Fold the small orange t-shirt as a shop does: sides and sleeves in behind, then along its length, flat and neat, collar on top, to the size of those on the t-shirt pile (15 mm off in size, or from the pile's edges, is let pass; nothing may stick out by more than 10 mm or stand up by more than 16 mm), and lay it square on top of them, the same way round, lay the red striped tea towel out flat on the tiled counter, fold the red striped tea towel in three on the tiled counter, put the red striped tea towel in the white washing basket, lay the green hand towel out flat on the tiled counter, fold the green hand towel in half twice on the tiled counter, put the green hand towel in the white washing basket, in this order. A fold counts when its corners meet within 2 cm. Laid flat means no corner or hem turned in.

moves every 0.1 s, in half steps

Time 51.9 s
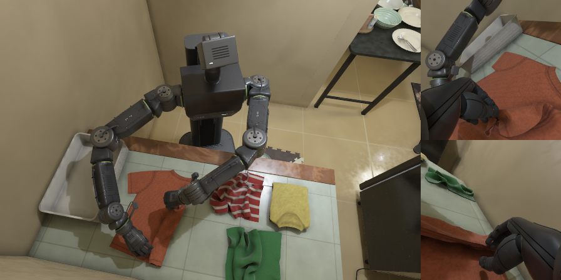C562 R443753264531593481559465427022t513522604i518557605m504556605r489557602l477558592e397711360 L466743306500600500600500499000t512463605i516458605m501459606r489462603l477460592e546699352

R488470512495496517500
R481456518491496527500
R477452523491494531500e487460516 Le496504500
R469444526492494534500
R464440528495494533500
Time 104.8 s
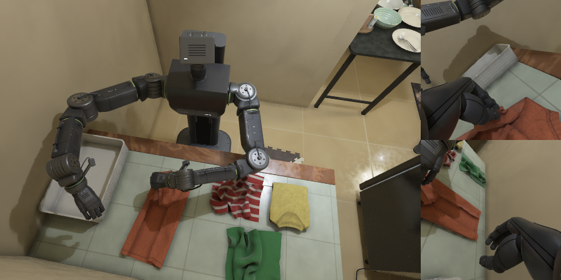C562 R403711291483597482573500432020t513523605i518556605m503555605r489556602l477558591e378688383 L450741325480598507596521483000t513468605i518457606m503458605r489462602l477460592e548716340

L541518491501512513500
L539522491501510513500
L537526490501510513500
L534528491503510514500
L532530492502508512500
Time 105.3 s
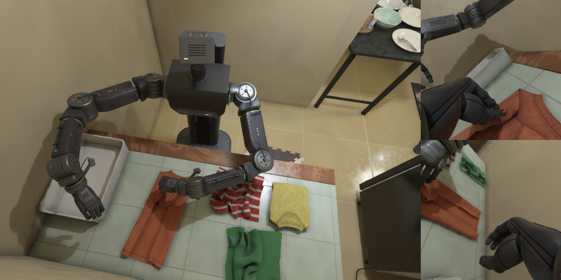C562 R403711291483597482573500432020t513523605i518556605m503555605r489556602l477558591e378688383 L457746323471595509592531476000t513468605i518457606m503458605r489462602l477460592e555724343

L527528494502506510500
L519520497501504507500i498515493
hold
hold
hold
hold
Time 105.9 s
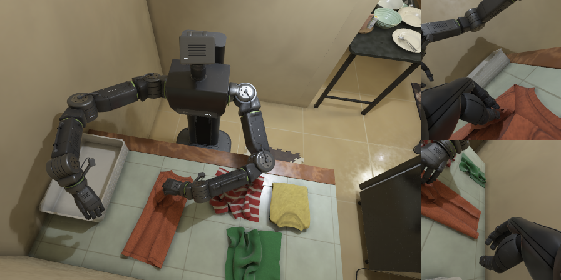C562 R403711291483597482573500432020t513523605i518556605m503555605r489556602l477558591e378688383 L460749322467594511590534474000t513467605i518456606m503458606r489462602l477460592e558729344

L506500502498502499500
L508502501497504501500
L510506502497506501500
L513508501497508503500
L514510502497508501500
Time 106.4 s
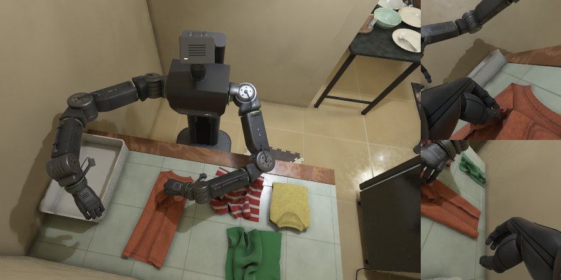C562 R403711291483597482573500432020t513523605i518556605m503555605r489556602l477558591e378688383 L461751322467594510589535470000t513467605i518456606m503458606r489462602l477460592e558730345

L514508502497510503500
L514508502497510503500
L513508501497508503500
L512508503499508502500
L510506502499506502500
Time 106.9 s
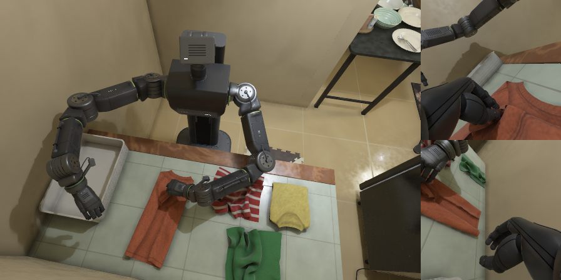C562 R403711291483597482573500432020t513523605i518556605m503555605r489556602l477558591e378688383 L463752322466594511587535465000t513467605i518456606m503458606r489462602l477460592e559731345

L508504501
hold
hold
hold
hold
hold
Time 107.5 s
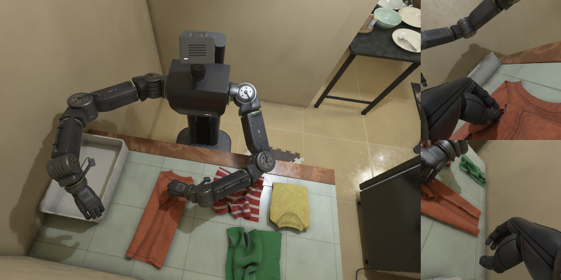C562 R403711291483597482573500432020t513523605i518556605m503555605r489556602l477558591e378688383 L464753322466593511586536463000t513467605i518456606m503458606r489462602l477460592e559732346

L504498502497502497500t502476490i498514494m500506497r500499501l500499500
L504498502496504494500t501488495i499505498m500499499r500492501l499495500
L506498501495504491500t500503498i499491500m500490499r500489501l498487501
L507500499495504491500t500510499i499487500m501488500r500485500l499482501
L510500498495504491500t500512500i499489499m500488500l501487500
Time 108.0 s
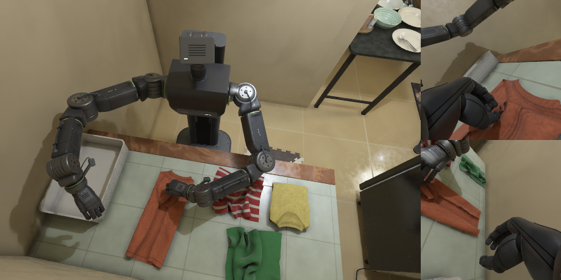C562 R403711291483597482573500432020t513523605i518556605m503555605r489556602l477558591e378688383 L465753321471595509587530460012t513472604i518446606m503448605r489449603l475445593e559730345

L511498496496506489500t500508500i500495499m500494500r500493499l502495499e492480492
L511498494494506489500t500503500m500498500l501499499e491474490
L514500493495506487500e491478492
L515500489493508486500e489474491
L519500486493508486500e489472491
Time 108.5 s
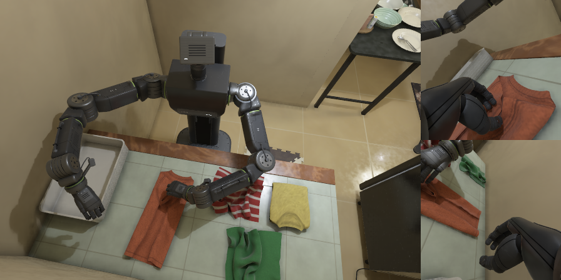C562 R403711291483597482573500432020t513523605i518556605m503555605r489556602l477558591e378688383 L468754319480598507587521455021t513478604i518444605m503444605r489444602l477443592e557726343

L520500483493508486500t500499500e489470491
L524500480494508484500e487466490
L526500481493508486500e491468492
L528498480495506487500e494466493
L530498480e503470497
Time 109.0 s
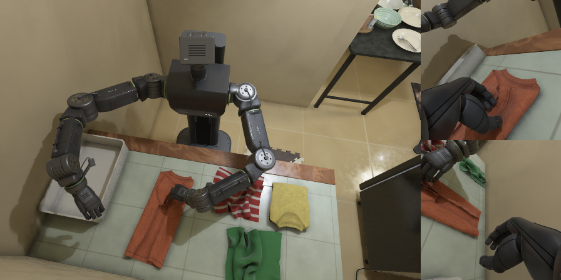C562 R403711291483597482573500432020t513523605i518556605m503555605r489556602l477558591e378688383 L473754315490599503586510450020t513477604i518444605m503444605r489444602l477443592e556719342

L533496479496500494500e506468496
L534494482498500495500e508466497
L535494485498500495500e510464498
L534492486498494495500e515464500
L536488487498488495500
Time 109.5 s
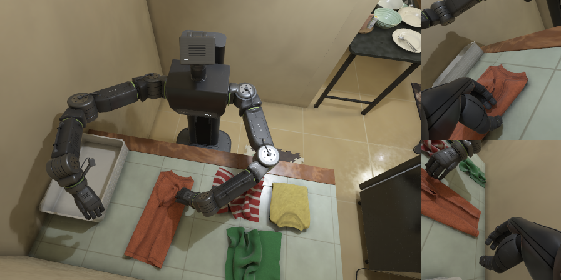C562 R403711291483597482573500432020t513523605i518556605m503555605r489556602l477558591e378689383 L480753311494600502587506451020t513477604i518444605m503444605r489444602l477443592e559712342

L536480492498484495500
L535474493499482493500
L533468494499480493500
L532466496499480493500
L531466498498482495500
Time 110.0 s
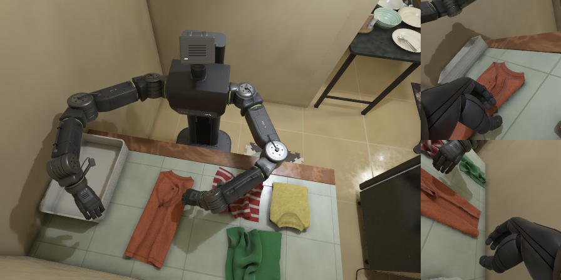C562 R403711291483597482573500432020t513523605i518556605m503555605r489556602l477558591e378688383 L487747309498600500593501463020t513477604i518444605m503444605r489444602l477443592e566707343

L529468499500486496500
L520476500499490497500
hold
hold
hold
hold
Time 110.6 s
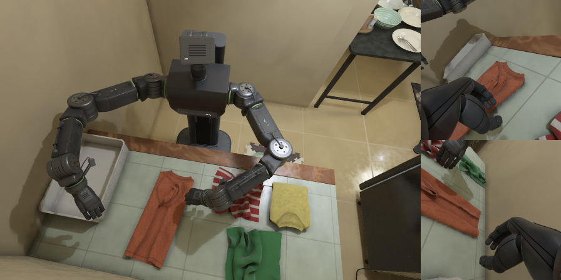C562 R403711291483597482573500432020t513523605i518556605m503555605r489556602l477558591e378688383 L490744308500600499595500469020t513477604i518444605m503444605r489444602l477443592e569704345

R509504495501508498500t500495500i500504500m500505500r500504500l500504500 L491494505499502497500t500507500i500494500m500494500r500493500l500493500
R514510488502516494500t500490500i500510500m500511500r500510500l500510500 L479490508498506495500t500512500i500488500m500488500r500488500l501489500
R519518480503524493500t500486500i500514500m500514500r500514500l501512500 L467488510497508492500t500514500i500487500m500487500r501488500l501489500e460480487
R521524476504528491500 L461488509498508490500r500491500e455468489
R524528473505532489500 L457486510496508489500l500496500e448462489
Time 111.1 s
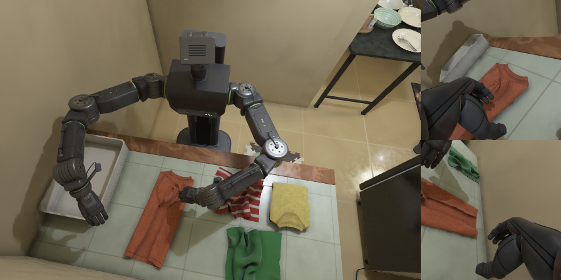C562 R405714288485598486564499423046t512511605i518569606m503569605r489569603l477570592e380689381 L485742309504600498594496465047t513490604i518431605m503431605r490431602l477430592e564701343

R526532470505534489500l500502500 L456486512494510489500r500498500l499497500e444466489
R529536469505536489500l499502500 L454488511495510487500e439474489
R529540467506538487500 L453492513495510487500e438472493
R530544465506540487500 L452494510495510487500e434468496
R531548463506542487500 L453496513495510487500
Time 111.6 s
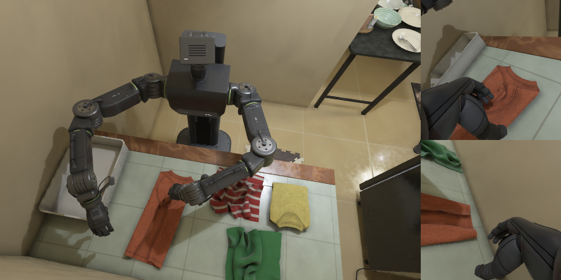C562 R412723280492600494539498408050t512508605i518571605m503570605r489571602l477572592e385689376 L475740311514599494590485458050t513492604i518430605m503430605r489429602l476427592e552694341

R533550464507542488500 L453498513493510486500
R533552464506542487500 L453502513491510485500
R533554464505540489500 L456504512489508485500
R532556466501540492500 L458508512489508485500
R532556466500540496500 L460512511491508485500
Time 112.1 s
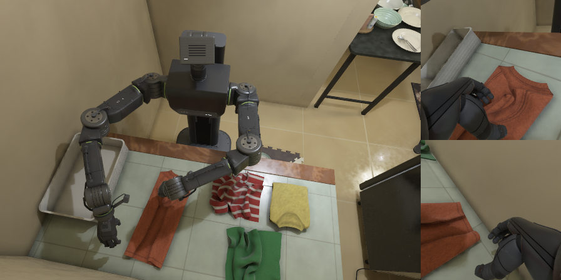C562 R418735272500600500509500400050t512508605i518571605m503570605r489571602l477572592e393692368 L465741313525596487584472454050t513492604i518430605m503430605r490429602l476427592e539691341

R531558468498538499500 L463514510491508485500
R529558469497536501500e553516464 L466514509492506488500
R528558471497534501500e556514465 L467514510492506488500
R524554473497532501500e555518467 L472516510492506488500
R523548477497528501500e552524470 L477514508493506491500
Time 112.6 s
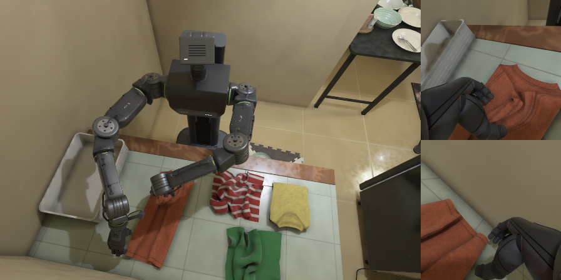C562 R424748265500600499484499401050t512508605i518571605m503570605r489571602l477572592e403695361 L458745314533592480578461452050t513492604i518430605m503430605r490429602l476427592e527691343

R516532487497520501500 L487510505
R509516495 L494504504497502497500
L498500504498500499500
hold
hold
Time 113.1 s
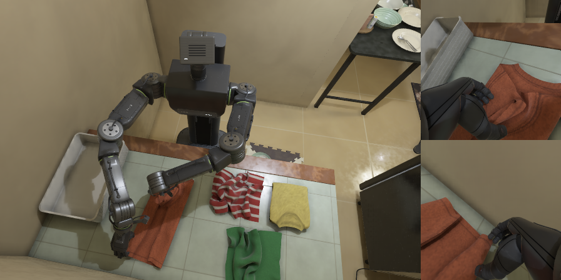C562 R425751264500600498477498403050t512508605i518571605m503570605r489571602l477572592e407697359 L456746315535591479577459451050t513492604i518430605m503430605r490429602l476427592e524692343

hold
R503500503
R503506503
R503510503
R501512503
R501512503
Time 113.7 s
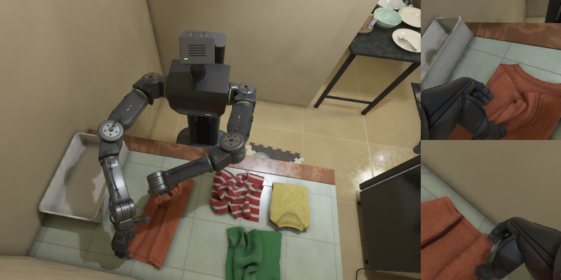C562 R425752264500600498477498403050t512508605i518571605m503570605r489571602l477572592e407698359 L456746315535591479577459451050t513492604i518430605m503430605r490429602l476427592e524692343

R501512503
R503512503
R503512503
R503512503
R503512503
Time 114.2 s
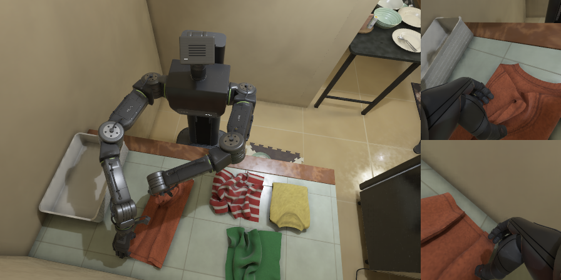C562 R425755264500600498477498403050t512508605i518571605m503570605r489571602l477572592e407700359 L456746315535591479577459451050t513492604i518430605m503430605r490429602l476427592e524692343

R501512503
R501512503
R501514503
R503514503
R503512503
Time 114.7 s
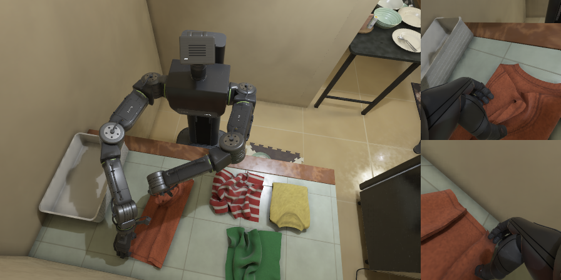C562 R425758264500600498477498403050t512508605i518571605m503570605r489571602l477572592e407701359 L456746315535591479577459451050t513492604i518430605m503430605r490429602l476427592e524691343

R501498503
hold
hold
R501500503
hold
